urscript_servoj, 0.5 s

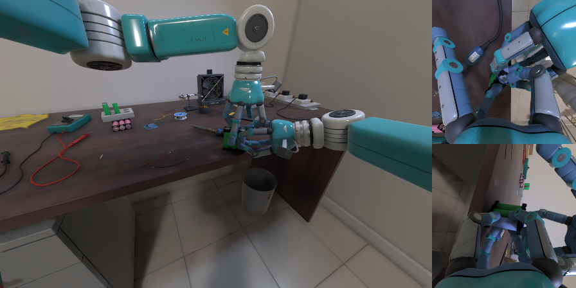R joints 60 -8 -25 31 97 -63 -45, 507 170 797, -13 94 -31, 68 31 66, 24, tips 0 -18 123, 19 0 123, 0 19 123, -19 0 123. L joints 68 40 -58 89 -105 95 -24, 504 177 826, -1 1 -100, 14 -99 -1, 16, tips 0 15 110, 95 0 110, 0 -14 111, -93 0 111. Torso joints 374. Camera 155 47 991, 74 45 -49, 52 -86 0
servoj([1.0492, -0.1365, -0.4323, 0.5344, 1.6861, -1.0957, -0.7873]) # right
rq_move(207) # right
set_thumb([0.000, -0.018, 0.123]) # right
set_index([0.019, 0.000, 0.123]) # right
set_middle([0.000, 0.019, 0.123]) # right
set_ring([-0.019, 0.000, 0.123]) # right
servoj([1.1836, 0.7044, -1.0158, 1.5482, -1.8355, 1.6602, -0.4264]) # left
rq_move(223) # left
set_thumb([0.000, 0.015, 0.110]) # left
set_index([0.095, 0.000, 0.110]) # left
set_middle([0.000, -0.014, 0.111]) # left
set_ring([-0.093, 0.000, 0.111]) # left
set_torso([0.374])

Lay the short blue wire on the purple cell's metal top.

servoj([1.0485, -0.1366, -0.4322, 0.5359, 1.6863, -1.0960, -0.7870]) # right
rq_move(238) # right
set_thumb([0.000, -0.013, 0.121]) # right
set_index([0.013, 0.000, 0.121]) # right
set_middle([-0.002, 0.012, 0.120]) # right
set_ring([-0.012, 0.000, 0.120]) # right
servoj([1.2286, 0.7236, -0.9901, 1.5692, -1.7899, 1.7102, -0.4112]) # left
rq_move(227) # left
set_thumb([0.000, 0.014, 0.112]) # left
set_index([0.096, 0.000, 0.108]) # left
set_middle([0.000, -0.013, 0.111]) # left
set_ring([-0.095, 0.000, 0.109]) # left
